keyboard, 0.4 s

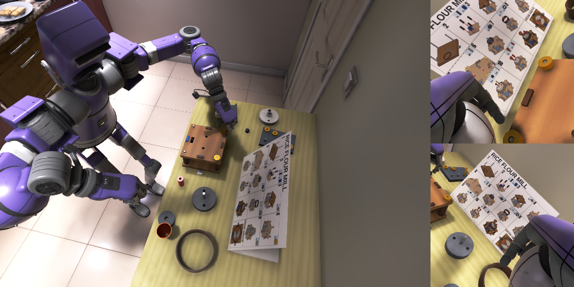R -225 623 235, 0 100 0, 99 0 12, 28, tips 15 17 124, 15 76 125, 6 44 74, -10 40 66. L 48 798 606, 0 100 -1, -62 1 78, 25, tips 15 -19 124, 15 -75 125, 6 -44 74, -10 -40 66. Base. Camera 1786, 1 83 55, 100 -1 0

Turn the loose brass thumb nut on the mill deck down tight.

L> d1 f5 i1 q1 x1
